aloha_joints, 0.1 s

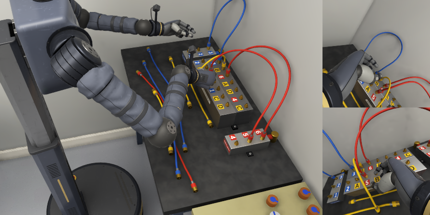R joints 36 26 -62 93 -1 -51 130, 619 -34 1005, 41 69 -60, 80 -59 -13, 14, tips 14 26 123, 17 67 126, 7 44 73, -10 40 66, -22 39 59. L joints 24 38 -45 105 -17 -40 149, 632 145 1107, 66 -71 -25, -71 -70 10, 10, tips 15 -29 124, 15 -65 125, 7 -43 74, -10 -40 66, -21 -39 59. Torso joints 880. Base. Camera 8 -914 1888, 28 63 -72, 91 -41 0
[0.423, 0.665, -0.782, 1.825, -0.288, -0.696, 2.602, 0.10, 0.015, -0.029, 0.124, 0.015, -0.065, 0.125, 0.007, -0.043, 0.074, -0.010, -0.040, 0.066, -0.021, -0.039, 0.059, 0.636, 0.460, -1.089, 1.615, -0.012, -0.887, 2.264, 0.15, 0.014, 0.026, 0.123, 0.017, 0.067, 0.126, 0.007, 0.044, 0.073, -0.010, 0.040, 0.066, -0.022, 0.039, 0.059, 0.880, 0.000, 0.000, 0.000]

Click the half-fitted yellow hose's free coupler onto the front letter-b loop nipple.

[0.432, 0.683, -0.789, 1.850, -0.195, -0.720, 2.608, 0.10, 0.015, -0.029, 0.124, 0.015, -0.065, 0.126, 0.007, -0.043, 0.074, -0.010, -0.040, 0.066, -0.021, -0.039, 0.059, 0.620, 0.480, -1.116, 1.710, 0.107, -1.044, 2.230, 0.15, 0.015, 0.026, 0.124, 0.016, 0.068, 0.126, 0.007, 0.044, 0.073, -0.010, 0.040, 0.066, -0.021, 0.039, 0.059, 0.881, 0.000, 0.000, 0.000]
